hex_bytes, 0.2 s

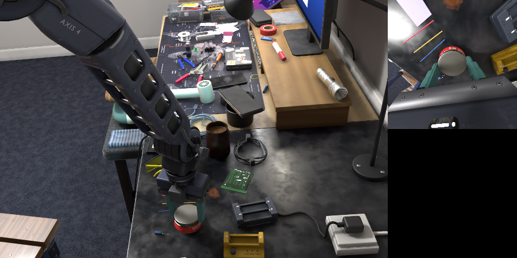R -84 766 706, -1 100 0, 93 1 -37, 63. Camera 800, -5 59 81, 100 9 0

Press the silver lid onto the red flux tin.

800800800800800800490
